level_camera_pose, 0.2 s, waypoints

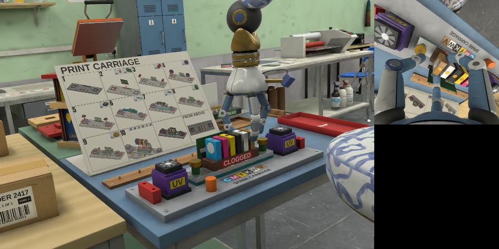R 123 228 803, 0 100 0, -81 0 -59, 52, tips 0 -34 147, 29 17 147, -29 17 147. Base. Camera 304, -2 24 97, 100 8 0
R531557451500600500419500441052t500500500i500500500m500500500 B500500500

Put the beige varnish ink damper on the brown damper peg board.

R531558451500600500419500441052i500500499m500500499 B501500501
